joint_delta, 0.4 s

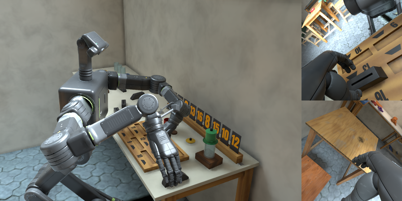R joints 124 80 -97 107 -116 102 -107, 426 -504 290, 1 1 -100, 57 -82 0, 96, tips 15 -12 123, 21 106 124, 4 106 125, -13 107 122, -28 104 102. L joints 86 15 -92 81 121 -81 -88, 389 -21 74, 0 -1 -100, 86 51 -1, 48, tips 15 -15 124, 24 -77 125, 6 -78 126, -10 -42 60, -22 -40 54. Torso joints 266. Base. Camera 429 -1226 850, -7 92 -40, 100 8 -1

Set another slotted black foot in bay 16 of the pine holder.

L520496507510498592657502t500500500i500499500m500499500r500501505l501501506 B500500500
